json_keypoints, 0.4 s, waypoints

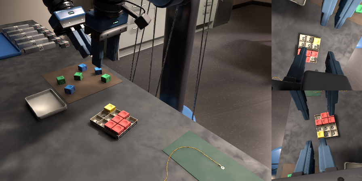R 529 196 180, -14 63 -77, 98 22 0, 14. L 526 276 186, 4 -20 -98, -98 -21 0, 40. Camera 789 715 418, -54 -64 -55, -77 64 0
{"right": {"points": [546.2, 121.0, 272.3, 512.5, 192.4, 180.3, 546.0, 199.9, 180.3]}, "left": {"points": [521.0, 299.8, 303.6, 496.6, 269.2, 186.2, 555.2, 281.8, 186.1]}}

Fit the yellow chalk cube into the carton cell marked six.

{"right": {"points": [546.4, 121.2, 267.1, 512.8, 192.5, 175.0, 546.3, 200.1, 175.1]}, "left": {"points": [520.9, 299.8, 298.3, 496.6, 268.9, 181.0, 555.2, 281.7, 180.9]}}
